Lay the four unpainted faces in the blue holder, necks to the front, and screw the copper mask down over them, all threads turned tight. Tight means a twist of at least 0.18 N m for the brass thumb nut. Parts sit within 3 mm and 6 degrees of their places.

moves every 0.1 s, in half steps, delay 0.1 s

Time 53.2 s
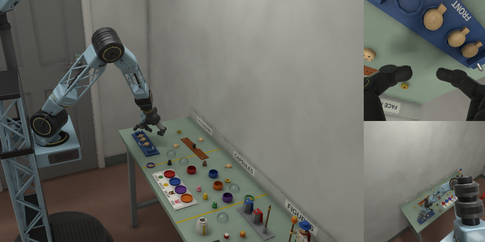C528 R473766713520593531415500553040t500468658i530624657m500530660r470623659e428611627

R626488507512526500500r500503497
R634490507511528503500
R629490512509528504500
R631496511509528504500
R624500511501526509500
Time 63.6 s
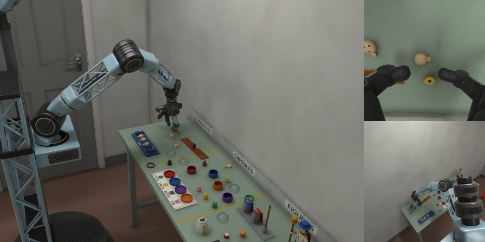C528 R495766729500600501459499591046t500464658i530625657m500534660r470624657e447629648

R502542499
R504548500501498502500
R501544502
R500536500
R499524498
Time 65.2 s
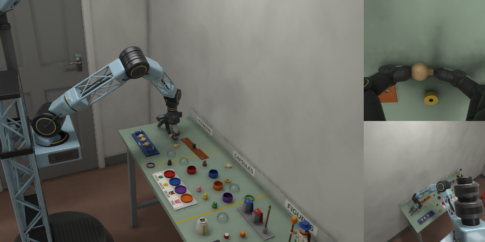C528 R495781729499600502457498590039t500467658i530625657m500529660r470624657e453638651

Rt500505500m500495500
Rt500500499m500498499
Rt500500499i500497502m500496498r500496504
Ri500495505r500493506
Rt500503499i500494505m500496498
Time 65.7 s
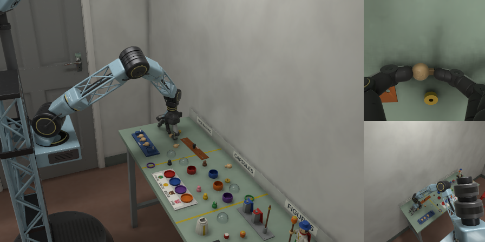C528 R495781729499600502457498590034t500469658i530623659m500526660r470623658e453638651

Ri500492506r500494505
Ri500492506r500494505
Ri500493505r500494504
Ri500493505r500497502
hold
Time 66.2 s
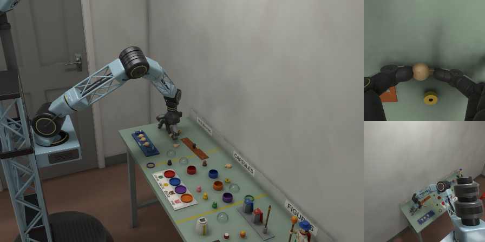C528 R495781730499600502457497590032t500470658i530614666m500525659r470614666e453638651

Rm500497500r500496502
R499502498
R499502498499498498500r500495503
hold
hold
R499492498
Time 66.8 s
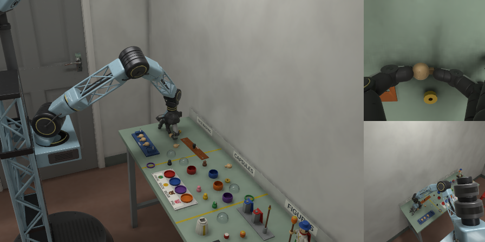C528 R495780730499600503457497590032t500470658i530611668m500525660r470611667e453638650

R499480498
R497460495499496498500
R492446491502490496500
R485448479515480486500
R481458469526474477500
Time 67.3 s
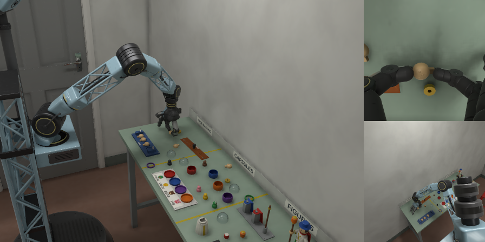C528 R494773728500600503454497589031t500470658i530609669m500525660r470609669e449632647

R475470464532472471500e448440419
R475480466532472468500e449446428
R468484459523462469500e445448449
R460482450509452469500e440446467
R452484440496442470500e442452470
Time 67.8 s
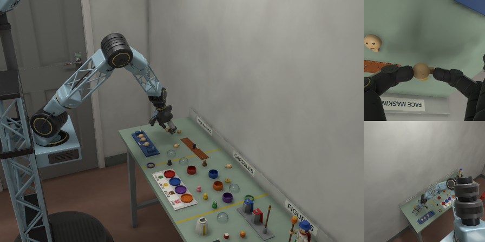C528 R488765720521593530429493570031t500470658i530609669m500525660r470609669e435616630

R448488434486438473500e452462464
R448494431481436477500e458470462
R449500433479436478500
R458504446479446485500
R471506464479462496500
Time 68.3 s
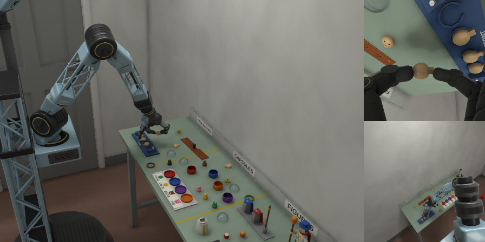C528 R475762703525591533404520519031t500470658i530609669m500525660r470609669e421605623

R479508470479472504500
R480508475478474506500
R479508478472472512500
R484512477466472521500e548546482
R485518479465472526500e550540512
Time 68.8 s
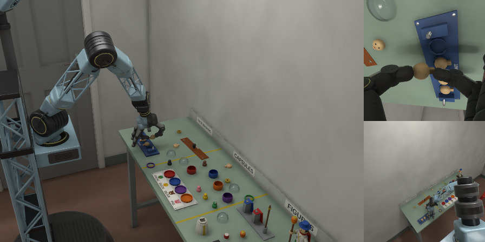C528 R468764694516597519403519484031t500470658i530609669m500525660r470609669e426612609

R480530482471472522500e549538522
R482540483480476517500e547538516
R492540486e536532513
R498532497497496502500
R498516501
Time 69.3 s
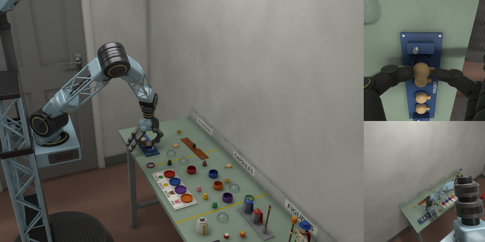C528 R464772688497600499408497462031t500470658i530609669m500525660r470609669e437622611

R500504500
Rt500503500i500499500m500496499r500499501
hold
R502502499
R503508498
R503514498
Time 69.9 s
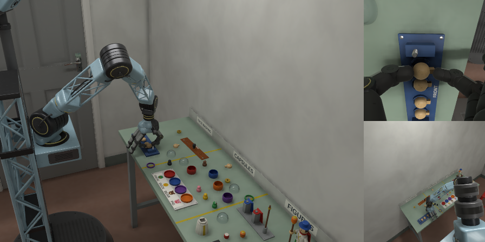C528 R464774688498600499408497461031t500470658i530607669m500525661r470608669e439623612

R502516499
R500512500
hold
hold
Rt500501499m500497498
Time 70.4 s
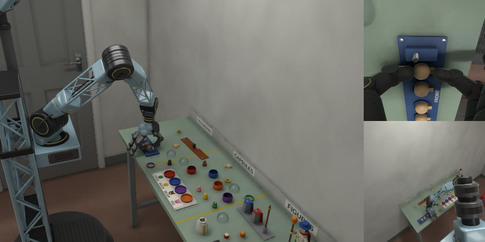C528 R464777688498600499408497461031t500471658i530608669m500525661r470608670e440625612

Rt500501500m500499500
Rt500499500m500501500
R500502500
Rt500498500m500502500
Rm500502500
Rt500494501m500505500
Rt500493501i500507496m500506500r500507495
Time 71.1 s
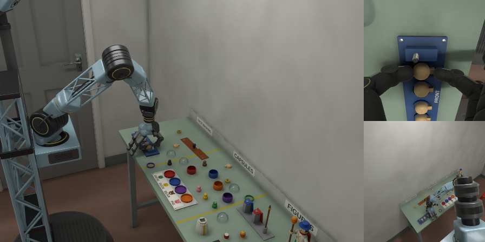C528 R464777688498600499408497461033t500470658i530608669m500526661r470608670e440625613

Rt500492501i500511492r500511492
Ri500513491m500502500r500513490
Ri500510492r500510492
Rt500501500i500507494r500507494
Rt500504500
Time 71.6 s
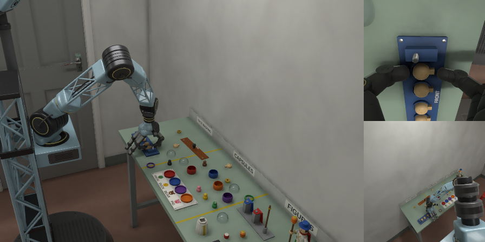C528 R464778688498600499408497461046t500462658i530621660m500532661r470620661e441625613

hold
Ri500502499r500502499
hold
hold
R500480500
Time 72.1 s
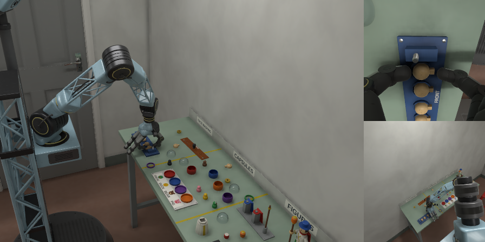C528 R464777688498600499408497461043t500466658i530625657m500532661r470625656e441625613

R500458500
R497438499
R500428500
R500438500
R500456500
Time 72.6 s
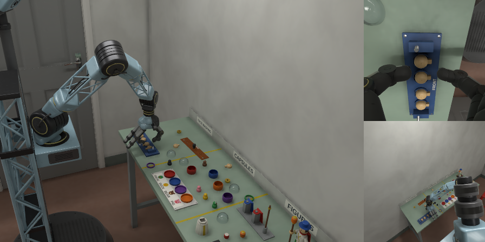C528 R464765688498600499408498461042t500466658i530625657m500532661r470625657e433618610

R502478499
hold
hold
hold
hold
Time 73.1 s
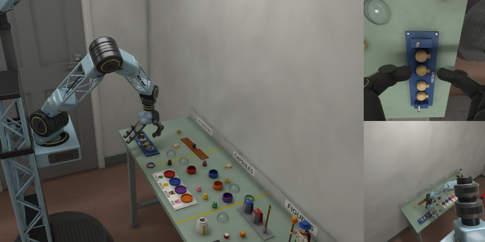C528 R464760688498600499408497461042t500466658i530625657m500532661r470625657e430616608

Rt500493507i500495504m500507506r500495504
Rt500478517i500485512m500525516r500484512
Rt500457519i500473517m500546518r500474517
Rt500450512i500471517m500550511r500473516
Rt500464504i500478511r500479511
Rt500481499
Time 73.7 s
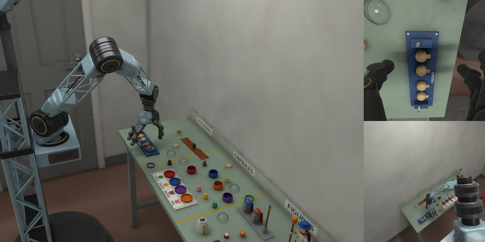C528 R464760688498600499408497461135t500423679i530598675m500581680r470599674e430616608

Rt500490498m500505499
hold
R501498502t500499499i500497501m500499500r500497501
R514490501504508495500t500505499i500494500m500494500r500494500
R529482501513518490500t500509499i500491500m500491500r500491500
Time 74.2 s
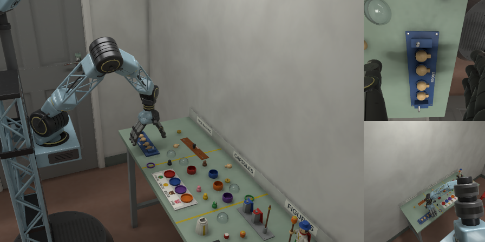C528 R465759688498600499408498462153t500409677i530590678m500589678r470590678e430616608

R538484500523522481500t500510499i500489500m500490500r500490500
R539490499531524474500t500510500i500489500m500490500r500490500
R541492498536526471500t500509500i500489500m500489500r500489500
R545492501537528473500t500507500i500489500m500489500r500489500e454468502
R559492504530534484500t500506500i500489500m500489500r500489500e486490499
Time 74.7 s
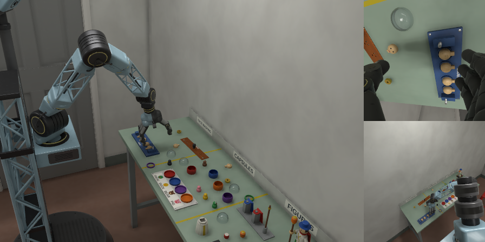C528 R476756689520595522404523486127t500423676i530573678m500573679r470574678e419608605

R574494506524540497500t500506500i500489500m500489500r500489500
R587496508520546506500t500507500i500488500m500489500r500489500
R590496508518548510500t500507500i500488500m500489500r500489500
R591498507516548511500t500508499i500488500m500489500r500488500
R592500509515546512500t500509499i500488500m500489500r500488500
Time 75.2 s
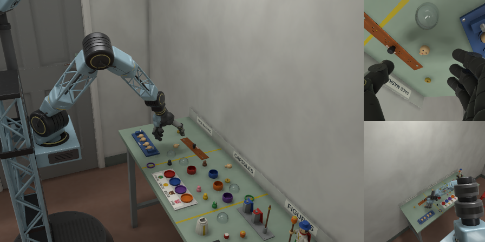C528 R497754691530591530407521529102t500432677i530556678m500557678r470558678e423611605

R588502509513546513500t500510500i500488500m500489500r500488500
R582504508508542516500t500510500i500488500m500488500r500489500
R566504509496534521500t500511500i500488500m500488500r500488500
R549504507485524526500t500510500i500488500m500488500r500488500
R537502508479520527500t500510500i500488500m500488500r500488500
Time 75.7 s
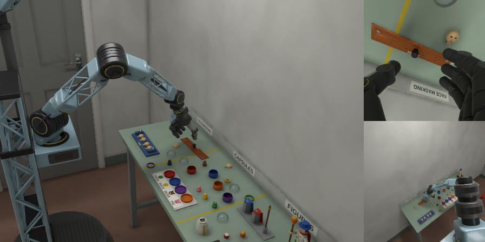C528 R518755693524594524422504563072t500445676i530539678m500540679r470541678e435621608

R534504510477518528500t500511500i500495500m500489500r500489500
R536506509477518528500t500512500i500495500m500494500r500494500
R536510506478518525500t500512500i500497500m500496500r500496500
R531514505485516518500t500512500r500498500
R524518504492514510500t500512500i500498500
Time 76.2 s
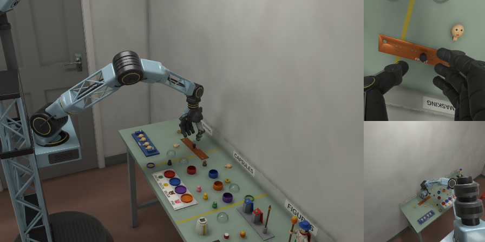C528 R527757694502600503434499575046t500460676i530529678m500529678r470529678e449634621

R513512502495508503500t500503499i500497499m500498499r500497499
Rt500501500i500499500m500499500r500499500
Rt500502500
Rt500503500m500499500
R500502500t500501500m500501500
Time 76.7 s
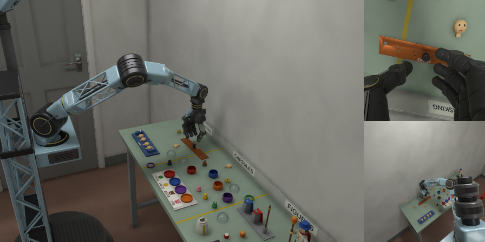C528 R530759694499600501438499578037t500467676i530527678m500527678r470527678e453638625

R499514503t500501500m500500499
R498528504t500502500m500501500
R497542507
R497548507
R498546504
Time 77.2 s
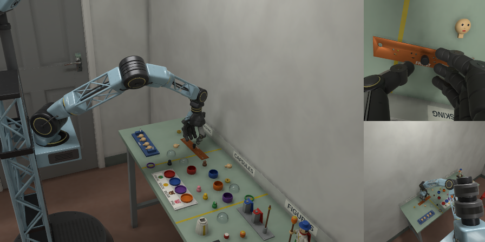C528 R529766695499600501438499578035t500469676i530527678m500528678r470527678e455641626

R498538501
R498524501
R498516501
hold
R499504498
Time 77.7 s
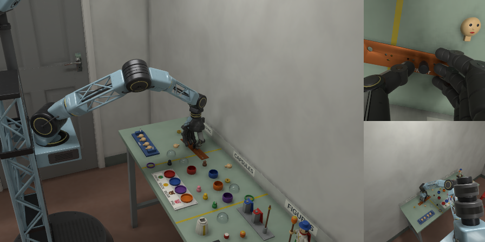C528 R529774696499600501438499578035t500470676i530527678m500528678r470527678e458645627

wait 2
Rt500502500i500498500m500498500r500498500
Rt500505500i500495500m500495500r500495500
Rt500505500m500495500r500495500
Rt500505500i500495500m500495500r500495500
Rt500505500i500495500m500495500r500495500
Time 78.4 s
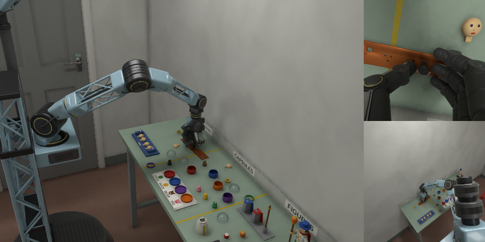C528 R529774696499600501438499578027t500474676i530523678m500524678r470523678e458645627

Rt500505500i500495500m500495500r500495500
Rt500505500i500495500m500495500r500495500
Rt500505500i500495500m500495500r500495500
Rt500499500i500495500m500495500r500495500
Rt500499500i500495500m500500499r500495500
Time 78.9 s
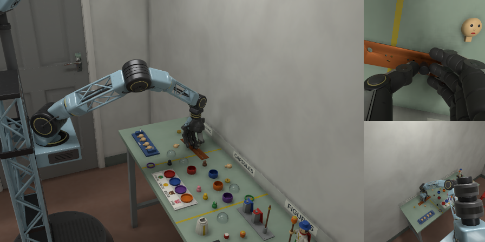C528 R529774696499600501438499578017t500479676i530517678m500518679r470516678e458645627

Ri500495500r500494500
Ri500495500r500494500
Ri500495500r500494500
Ri500495500
Rt500506498i500499499m500498500r500498499
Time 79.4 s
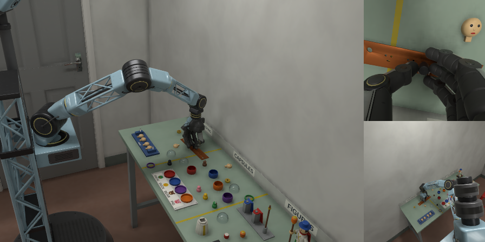C528 R529774696499600501438499578019t500477676i530510678m500519678r470508678e458645627

Rt500511496i500497498m500496499r500497498
Rt500515494i500496497m500493498r500496497
Rt500512495
Rt500511496i500497499m500491497r500497499
Rm500490497
Rt500509497m500489497
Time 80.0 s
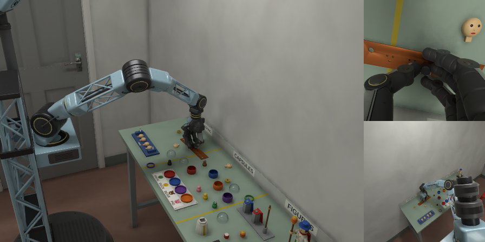C528 R529774696499600501438499578015t500483675i530504675m500520678r470503676e458645627

R500496500i500499500
R500488500t500509497r500499500
R500474500501498497500
R496450500501494497500i500499500m500487496
R489430502501486497500
R474428504502470487500t500509497i500499500m500485495r500499500
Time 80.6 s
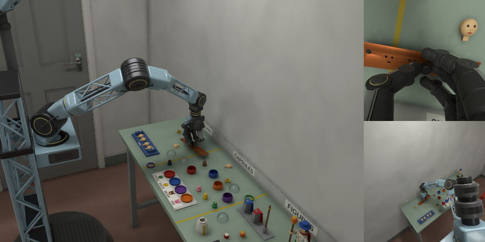C528 R529769696500600501436499577014t500484675i530503675m500521679r470502676e456642626

R460436503504456476500
R453450503505450466500
R456464501505452459500
R457474503503454458500
R454476502498452462500
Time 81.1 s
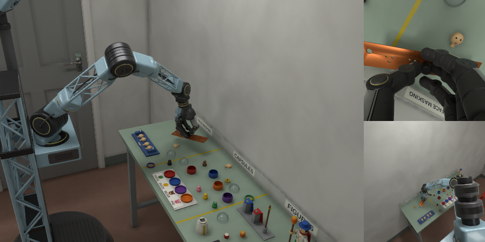C528 R520754697523597508414517548014t500484675i530502675m500521679r470501676e440622620

R451478504491448470500i500499500m500484495r500499500
R448480506485444479500
R448482506480444486500
R448484506479442492500e477486479
R449488505477442493500e483492473
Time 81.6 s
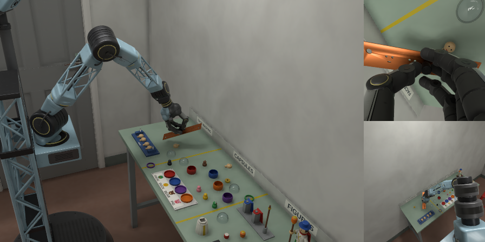C528 R507749699541590516409542500014t500484675i530502675m500521679r470500676e424608623

R449490505477442493500i500499500m500483494r500499500
R449490508477442493500
R448492506477442493500
R449494505476442491500
R448496506478442490500
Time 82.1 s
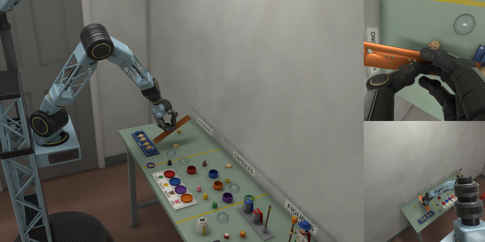C528 R493746700539591518428541444014t500484675i530501675m500521679r470500676e419605618

R446498507479442492500
R448500506479442492500
R450502507479440492500
R449504508479442492500
R452504506478446499500e516518469
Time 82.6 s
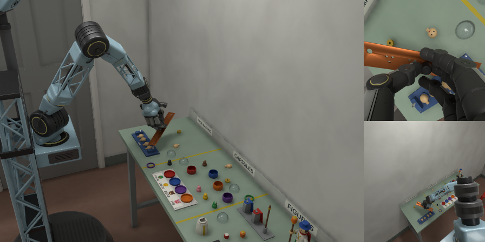C528 R478746702537591519474530408014t500484675i530501675m500521679r470499676e414602616

R459504506476452507500e537534456
R467506504476456515500t500509497m500482493
R467508508476456522500
R464510510475456527500
R463514509476452529500
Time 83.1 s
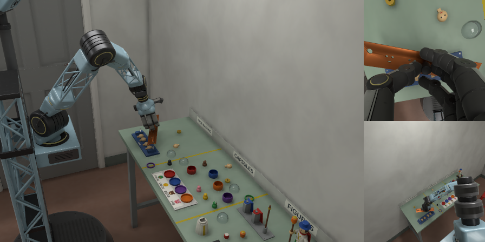C528 R467748704522597512517509402014t500483676i530501675m500521679r470499676e424611608

R463522509479450527500
R465536508484454519500
R471544506490464511500
R483540503496482505500
R496530500
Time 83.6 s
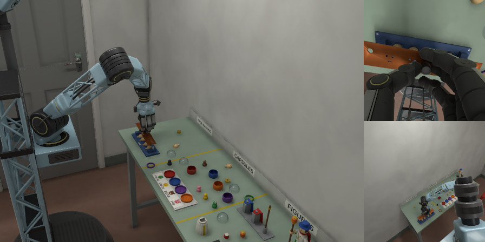C528 R458756705501600500555499416014t500483676i530501675m500520679r470499676e441626608

R500516500
hold
R500498500500500500500
hold
R500498500
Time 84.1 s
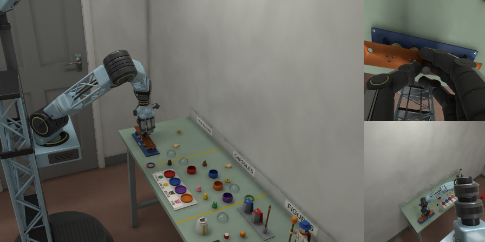C528 R457761705500600499556499417014t500483676i530501675m500520679r470499676e443629610

R498498501499500498500
R499500503496500498500
R499502503493500497500
R499506503493500497500
R498508501
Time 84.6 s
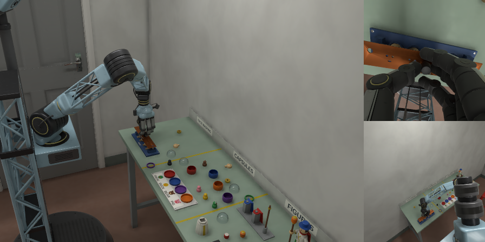C528 R457761706502600497556496418014t500483676i530501675m500520679r470499676e443628612

R500508500
R500510500
R500512500
R500514500
R499514498
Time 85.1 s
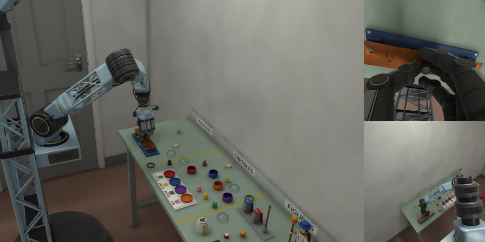C528 R457764706502600495556495418014t500483676i530501675m500520679r470499676e445629615

R499512498
R498506501
hold
hold
Rt500508498m500484494
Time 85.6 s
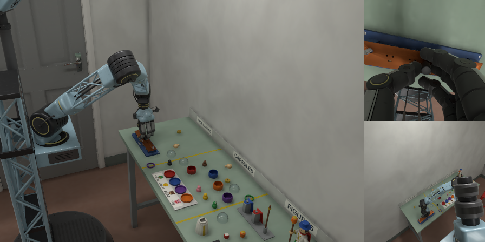C528 R457767706502600495556495418014t500483676i530501675m500521679r470499676e446631616

Rt500503499m500493498
Rt500499500m500501500
Ri500501500r500501500
Rt500499500i500502500r500502500
Rt500499500m500500499
Rt500497499i500503500m500502499r500503500
Rt500493499i500509501m500505499r500509501
R500500500t500491500i500517502m500508499r500517502
Rt500489500i500519502m500509499r500518501
Ri500517502m500505500r500518502
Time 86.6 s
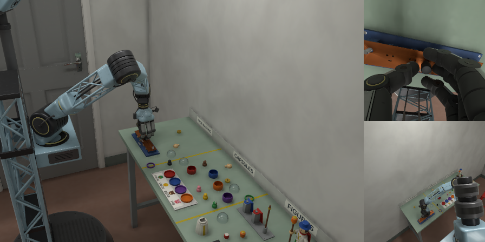C528 R457767706502600495556495418027t500477675i530509676m500527678r470508676e446631616

Rt500496500m500501500r500512501
Rt500500501m500498500
Rt500501500m500497500
Rm500497500
Ri500501500m500497500
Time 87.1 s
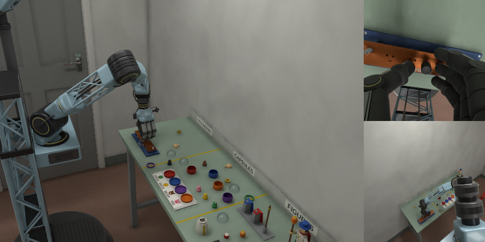C528 R457767706502600495556495418035t500471676i530526678m500529678r470526678e446631616

Rm500497500
Rm500498500
R500486500
R503468501t500499500i500501500m500501500r500502500
R515458509508490490500t500498500i500503500m500502500r500503500
R531460521519480477500
